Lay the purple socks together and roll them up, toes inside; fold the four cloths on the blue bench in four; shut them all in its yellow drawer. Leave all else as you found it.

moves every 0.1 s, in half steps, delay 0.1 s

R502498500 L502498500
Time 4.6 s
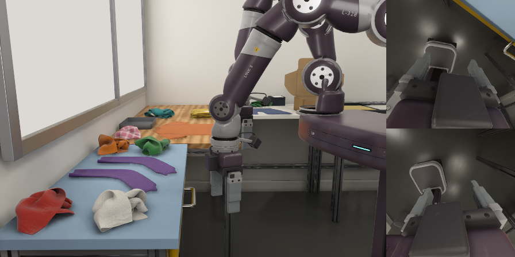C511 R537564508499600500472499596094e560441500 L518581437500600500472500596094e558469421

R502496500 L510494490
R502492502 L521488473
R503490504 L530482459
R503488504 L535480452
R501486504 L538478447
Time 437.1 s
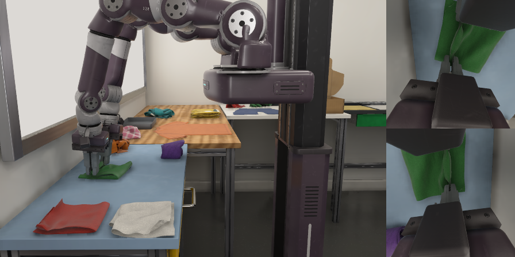C511 R425580513489598483401490506003e457459529 L422580490492598519599510494009e456461471

L500500500500500502500
hold
hold
R502498502500500500529 L504498500500500500523
hold
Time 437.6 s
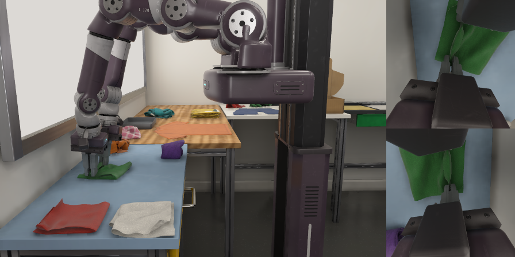C511 R424580513489598483401490506004e457459529 L421580490491598519599510494009e456461471

L502498500
hold
hold
hold
L504496498
R504492502 L504486494
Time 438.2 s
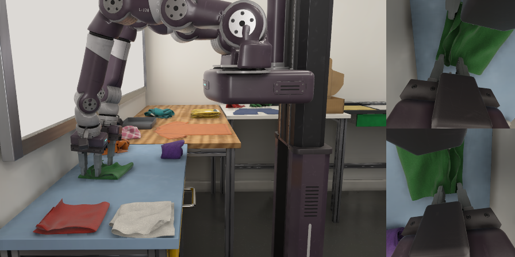C511 R424580513489598483401490506032e457459529 L421580490491598519599510494032e456461471

R504482504 L506474490
R504474506 L512464484502502500500
R508470510 L516458476
R510470512 L520460470504500500500
R512472514 L522464468504500500500
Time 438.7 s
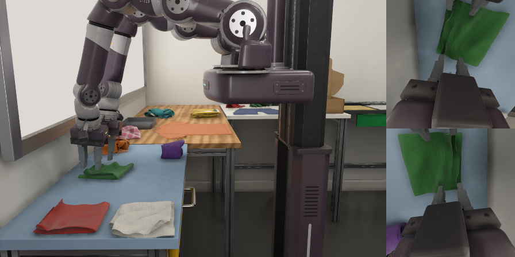C511 R425574514489598483401489506032e458453531 L423572486491597520599511493032e457451466

R512472514 L522464468504500500500
R512474514 L522466468504500498500
R512480512 L520474474504502498500
R510486510 L514482484
L508490492
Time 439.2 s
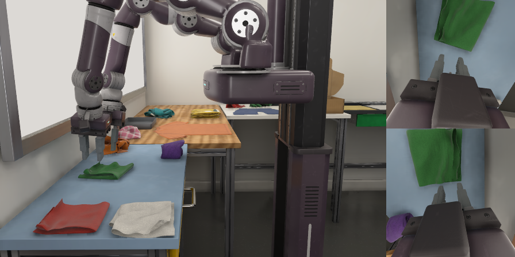C511 R427568518488598483401489506032e460447533 L428564477492597524599510493032e460443460

hold
hold
hold
R508502492500502500538 L512488492508500500500
R512504484500504498500 L522478482518498502500
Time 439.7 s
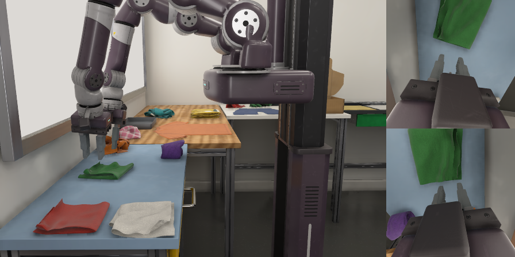C511 R427567518489598483401490507032e460447532 L429563477492597525599510493032e460442458

R514508478502506496500 L528468474526498502500
R514510472502506494500 L532460470532498504500
R514510470500506494500 L536458469534498503500
R516510472500506494500 L536460473534500501500
R514512474502506494500 L542462479534500497500
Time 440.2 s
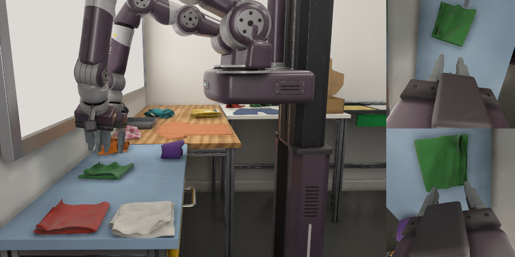C511 R430570511492598484401494512070e460449527 L436553469489587549599514498032e464437441

R512516474502506494500 L550464483534500491500
R510518474500506494500 L554464489532500490500
R508522478500504496500 L558466493532500488500
R500526484502502498500 L560466495534500487500
R496528488502502498500 L558468495532500488500
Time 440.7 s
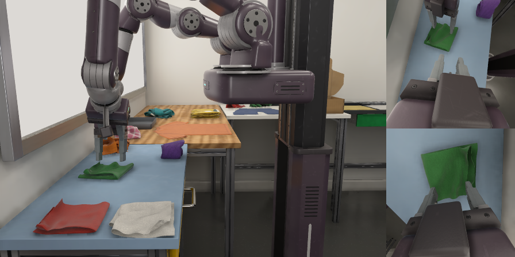C511 R433576504497599486401499517070e460456521 L450544465494569572600507502032e469437426

R496520492 L546474495526500490500
R496512496 L534482499518500492500
R498506500 L520490502
L508496502504502498500
hold
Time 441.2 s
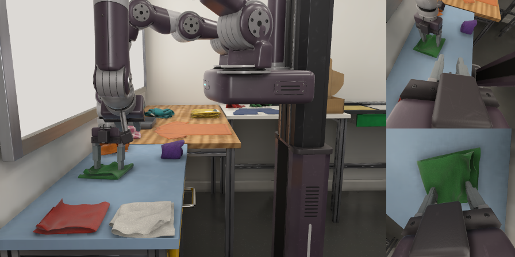C511 R431580502498599487402500517070e459460520 L458539464498556583600500503032e470439420

R502498502 L502498502
hold
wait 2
L504500504
hold
L502498502
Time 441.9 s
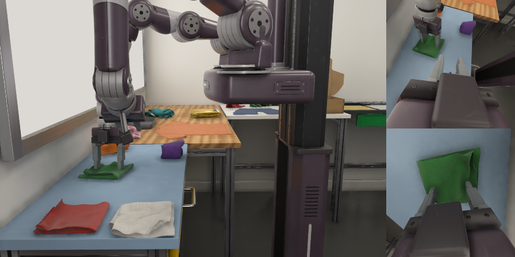C511 R431580502497599486402500517070e459460520 L459539464498555583600500502032e470439420

R502498504
hold
R500498502
R500500502
R500502502
R498502502
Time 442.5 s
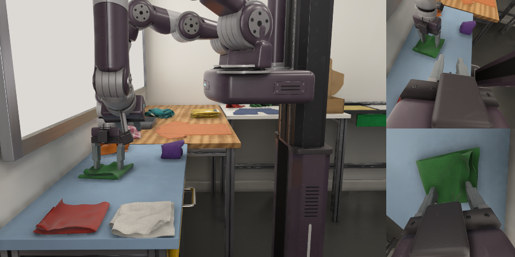C511 R431581502497599486402500517070e459460520 L458539464498555583600500502032e470439420

R498502502
R500502502
hold
R502500502
hold
hold
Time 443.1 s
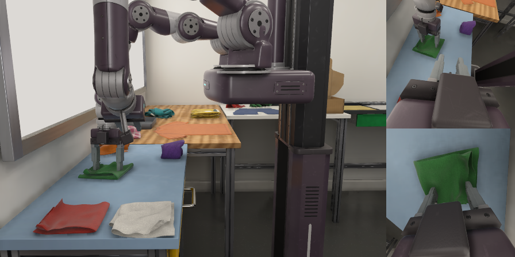C511 R430581503497599486402500517069e459461520 L458539464498555583600500502032e470439420

hold
hold
R502500502
R502502502
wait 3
R508500512498498500500
R516500524498496500500
R522502532500496498500
R527502538500494498500
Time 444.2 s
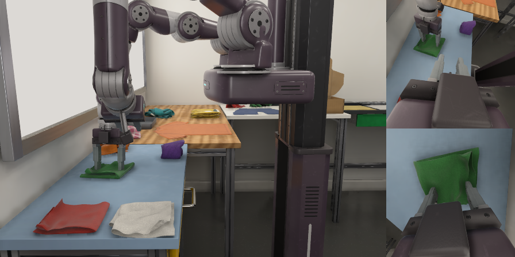C511 R432582505497599486401500516070e458460523 L458539464498555583600500502032e470439420

R531502542500494498500
R531502542500494498500
R531502540500494498500
R531502540500494498500
R531502542500494498500
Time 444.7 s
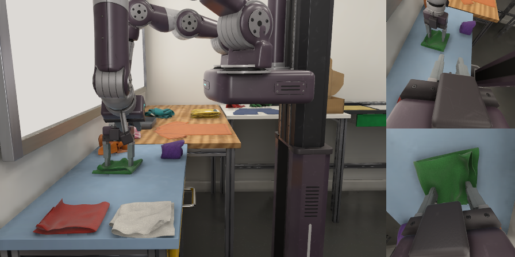C511 R438582516499599486400500510070e457457529 L458539464498555583600500502032e470439420

R533502542500494500500
R533502542500494500500
R533500540500494498500e494498530 Le502500500
R526500532e492498524
R520502522500498500500e498500516
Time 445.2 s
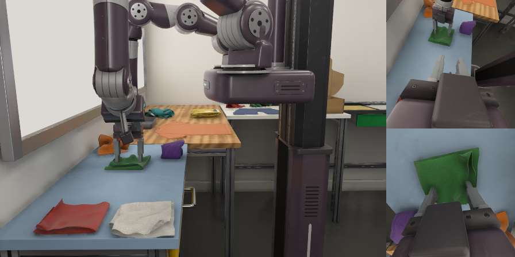C511 R445582526500599486400500504070e457456537 L458539464498555583600500502032e470439420

R514502512500498500500e504502506 Le496498500
hold
hold
hold
R506500516
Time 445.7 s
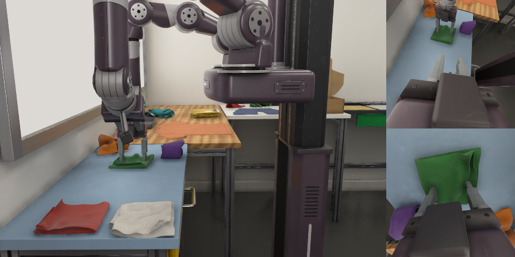C511 R446582528499599486400500503070e457456538 L458539464498556583600500502032e470439420

R510500530500498498500
R513500542500496498500
R513500550500496500500
R511500554500496500500
R511500556
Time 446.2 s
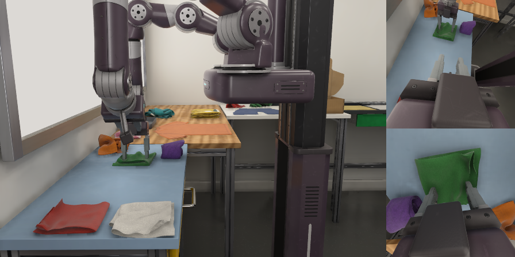C511 R448582538500599486400500500070e457456547 L458539464498555583600500502032e470439420

R509500556500498500500
R507500552500498500500
R507500540
R506500528
R504500514500498500500
